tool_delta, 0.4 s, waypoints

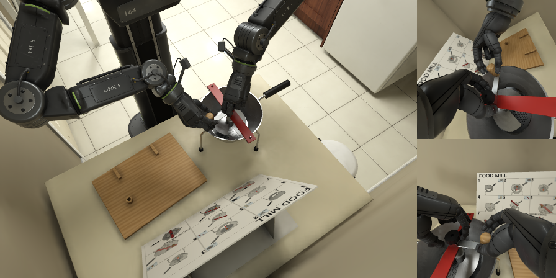R -2 674 432, 63 75 21, 31 0 -95, 28, tips 13 19 105, 20 60 106, 5 60 105, -9 34 55, -18 33 50. L 56 678 473, 1 100 3, 37 -3 93, 29, tips 13 -19 105, 20 -61 105, 5 -60 106, -8 -34 49, -18 -34 44. Base. Camera 857, -1 88 47, 100 1 0

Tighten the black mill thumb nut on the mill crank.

R500500500500500500499t500500500i500500500r500500500l500500500 L499497497503501428499t500500500i500500500m500500500r500501502l501501503 B500500500
